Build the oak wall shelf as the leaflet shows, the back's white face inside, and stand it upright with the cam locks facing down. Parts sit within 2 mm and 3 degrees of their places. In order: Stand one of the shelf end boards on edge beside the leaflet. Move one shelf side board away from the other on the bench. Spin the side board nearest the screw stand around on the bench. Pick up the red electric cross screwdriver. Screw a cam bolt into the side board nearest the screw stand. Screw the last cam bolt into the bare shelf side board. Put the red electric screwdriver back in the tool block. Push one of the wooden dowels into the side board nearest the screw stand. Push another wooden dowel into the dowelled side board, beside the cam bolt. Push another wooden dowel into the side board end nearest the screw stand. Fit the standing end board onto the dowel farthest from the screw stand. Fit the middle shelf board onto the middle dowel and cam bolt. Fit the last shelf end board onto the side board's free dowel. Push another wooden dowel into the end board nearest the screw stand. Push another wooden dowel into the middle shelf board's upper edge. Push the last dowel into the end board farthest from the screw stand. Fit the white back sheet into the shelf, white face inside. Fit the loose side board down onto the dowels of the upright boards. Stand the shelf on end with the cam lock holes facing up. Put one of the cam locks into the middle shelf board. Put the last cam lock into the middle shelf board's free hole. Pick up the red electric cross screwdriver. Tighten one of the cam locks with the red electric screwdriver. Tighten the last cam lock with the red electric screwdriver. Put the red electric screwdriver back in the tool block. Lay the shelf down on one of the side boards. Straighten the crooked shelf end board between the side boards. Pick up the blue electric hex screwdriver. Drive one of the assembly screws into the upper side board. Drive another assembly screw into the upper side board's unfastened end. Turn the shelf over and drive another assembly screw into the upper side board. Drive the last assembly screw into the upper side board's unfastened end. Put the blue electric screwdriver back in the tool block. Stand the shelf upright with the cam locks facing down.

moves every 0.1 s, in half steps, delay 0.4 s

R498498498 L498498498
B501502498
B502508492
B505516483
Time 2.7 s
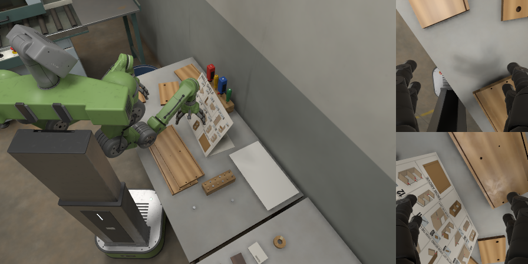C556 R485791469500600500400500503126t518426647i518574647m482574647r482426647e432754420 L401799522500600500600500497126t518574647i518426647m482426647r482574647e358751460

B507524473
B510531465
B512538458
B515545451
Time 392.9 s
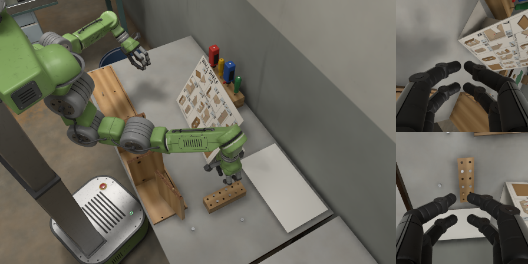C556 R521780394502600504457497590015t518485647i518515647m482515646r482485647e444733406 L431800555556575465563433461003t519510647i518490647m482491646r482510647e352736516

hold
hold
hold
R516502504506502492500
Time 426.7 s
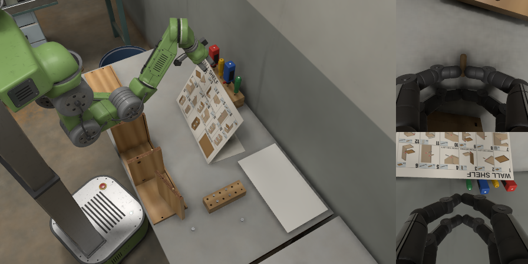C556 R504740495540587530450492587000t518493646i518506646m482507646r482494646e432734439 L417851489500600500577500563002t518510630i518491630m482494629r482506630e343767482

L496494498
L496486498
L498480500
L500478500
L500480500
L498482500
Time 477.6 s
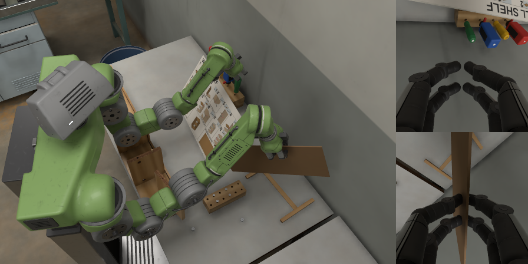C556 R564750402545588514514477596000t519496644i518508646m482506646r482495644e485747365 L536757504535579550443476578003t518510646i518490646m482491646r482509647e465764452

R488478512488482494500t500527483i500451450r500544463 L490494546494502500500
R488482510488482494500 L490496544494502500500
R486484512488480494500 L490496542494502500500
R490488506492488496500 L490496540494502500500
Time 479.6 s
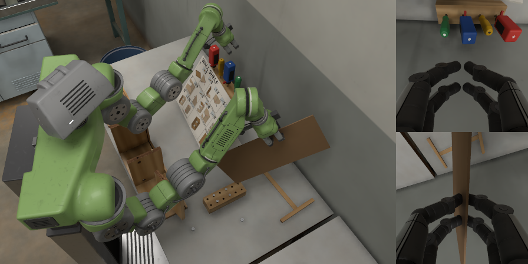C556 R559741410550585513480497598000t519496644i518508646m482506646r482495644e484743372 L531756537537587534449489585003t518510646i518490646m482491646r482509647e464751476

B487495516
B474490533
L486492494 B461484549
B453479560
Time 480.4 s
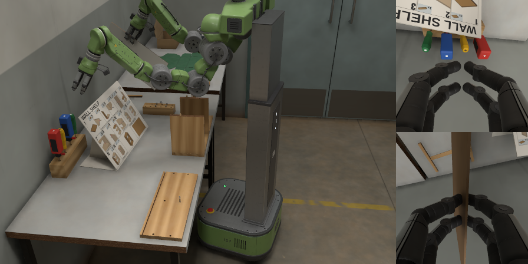C530 R411666775450586513470497405000t518496645i518507646m482506646r482495644e496668773 L375681650452587488504488401003t518510646i518490646m482491646r482509647e461676673

B469486540
B482492524
hold
hold
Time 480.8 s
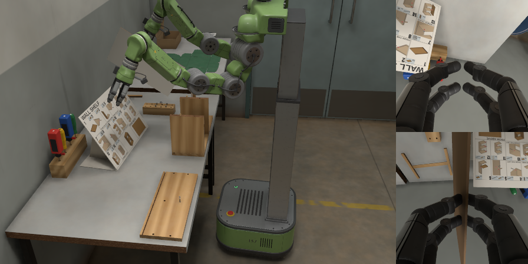C530 R431665747448585503489497401000t518496645i518507646m482506646r482495644e512668761 L419680617454586479523489403003t518510646i518490646m482491646r482509647e496676656

hold
hold
hold
Rt500526484i500451446m500452450r500543465
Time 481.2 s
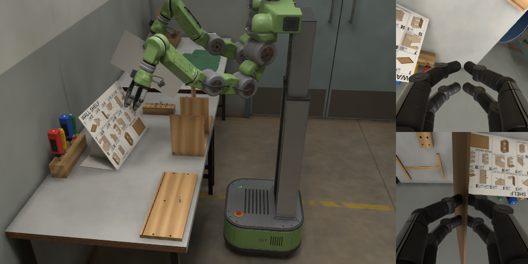C530 R437665740448585500495497400000t518496645i518507646m482506646r482495644e518668757 L433680609456586477528489405003t518510646i518490646m482491646r482509647e512676652

hold
hold
hold
hold
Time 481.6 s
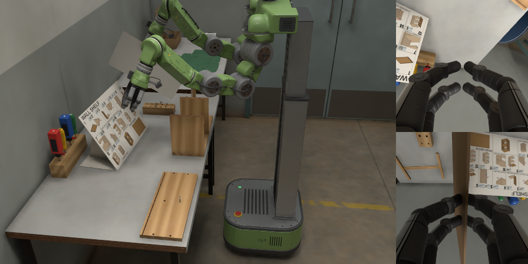C530 R435666740448585500495497400000t518496645i518507646m482506646r482495644e518668757 L431681609456587476528488405003t518510646i518490646m482491646r482509647e511676652

R507496493507490500500
R515492484514482502500e508496487
R519492479516478501500
R518494480517478500500
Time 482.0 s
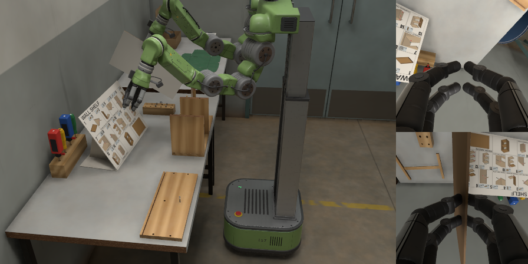C530 R435666740448585500495497400000t518496645i518507646m482506646r482494645e518668757 L431681609456587476528489405003t518510646i518490646m482491646r482509647e512676652

R516498478518476497500
R515498477518474497500
R518498474519472496500
R522500472521470495500
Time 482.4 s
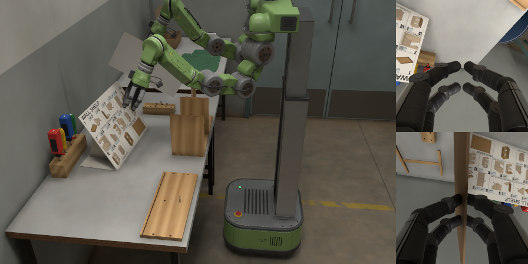C530 R438665736448585501508506400000t518496645i518507646m482506646r482494645e520668756 L432681609456587476528489405003t518510646i518490646m482491646r482509647e512676652

R523502471521468495500
R523504474521468495500
R521504478518472494500
R516504481515478494500
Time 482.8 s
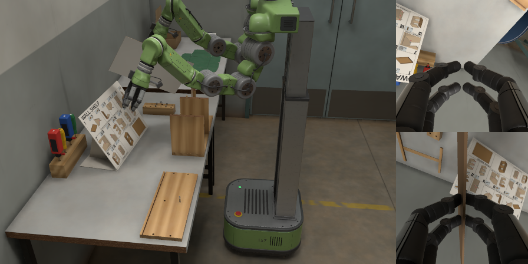C530 R441665731449586504527520406000t518495645i518507646m482506646r482494645e521667752 L431681609456587476528488405003t518510646i518490646m482491646r482509647e512676652

R518510480514478492500
R522516476514474492500
R526522474516470491500
R527528473516470488500
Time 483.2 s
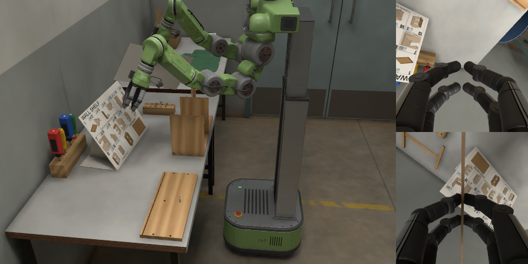C530 R445667725452588505548531418000t518495645i518507645m482505646r482494645e522667748 L432681609456587476528489405003t518510646i518490646m482491646r482509647e512676652

R525528480515474489500
R521526482510478490500
R523532484509480489500
R524542482507478485500
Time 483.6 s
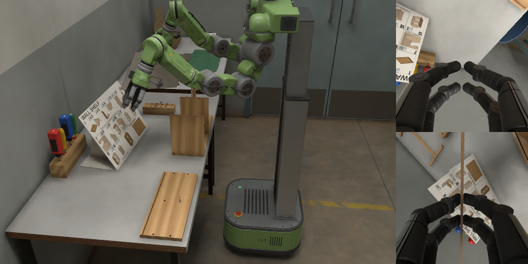C530 R449671719457590506565536433000t518495645i518507645m482505645r482494645e524667746 L432681609456587476528488405003t518510646i518490646m482491646r482509647e512676652

R529558479507472483500
R535568477508470480500
R535576477506470478500
R534576478504472478500
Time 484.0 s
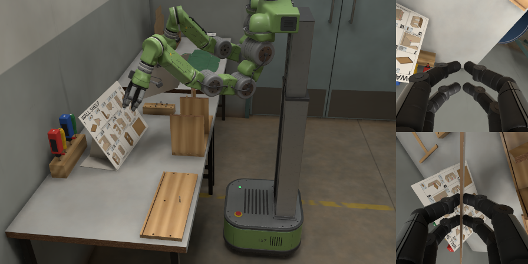C530 R453679715463593506578535448000t518495645i518506645m482505645r482494645e527668744 L432681609456587476528489405003t518510646i518490646m482491646r482509647e512676652

R527564486501480482500
R522552489499486486500t500528482m500453452r500545463
R523556491498484484500
R526568488498480480500
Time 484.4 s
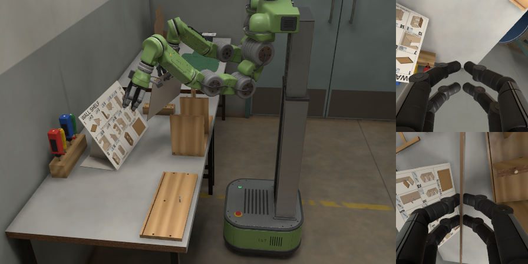C530 R460694709477597504592523468000t518495645i518506645m482505645r482494645e529673744 L432681609456587476528489405003t518510646i518490646m482491646r482509647e512676652

R526572491498480480500
R522566494496484481500
R516538498499490488500
R507510500499496496500
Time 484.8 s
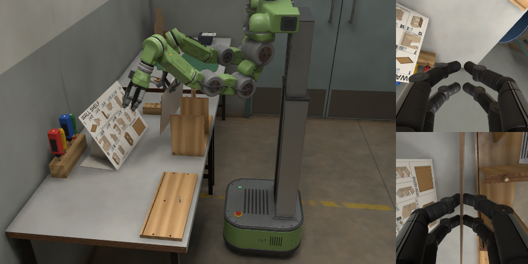C530 R465708706489599502598511481000t518495645i518506645m482505645r482494645e530678745 L432681609456587476528489405003t518510646i518490646m482491646r482509647e512676652

Re510456507
hold
Re512456506
Re512456506
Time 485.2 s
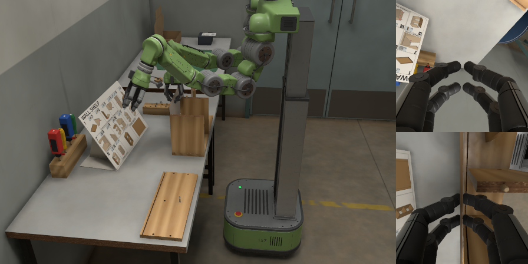C530 R469720704500600499600500491000t518495645i518506645m482505645r482494645e529683746 L431681609456587476528489405003t518510646i518490646m482491646r482509647e512676652

R502496503
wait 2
R502498503
hold
Re512456506
hold
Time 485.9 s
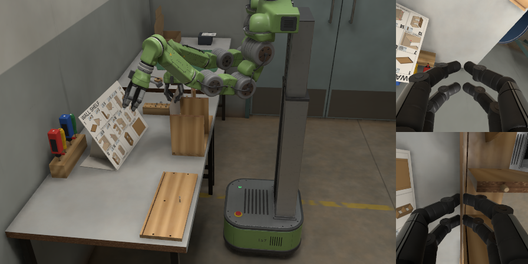C530 R469719705500600499600499491000t518495645i518506645m482505645r482494645e529683746 L432681609456587476528489405003t518510646i518490646m482491646r482509647e512676652

hold
R515496504500502500500
R525498507497504500500
R525504507496504498500
R516508505498502497500e509500509
R511512505499500496500
R508512504
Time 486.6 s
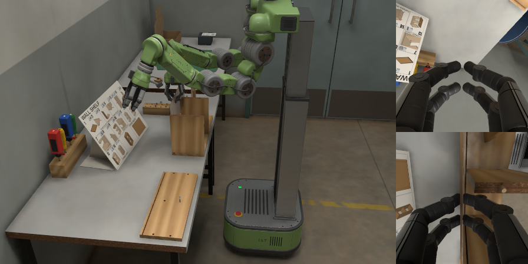C530 R470719705500600499600499490000t518495645i518506645m482505645r482494645e530683746 L431681609456587476528489405003t518510646i518490646m482491646r482509647e512676652

R505508504
R504504505
R504502505499498498500
R504502505499496498500
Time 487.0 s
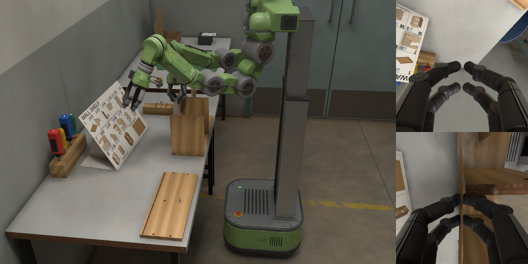C530 R473721705502600496599497489000t518494646i518506645m482505645r482494645e533684748 L432681609456587476528489405003t518510646i518490646m482491646r482509647e512676652

R504502505
R504502505502496499500
hold
R502502503500496500500
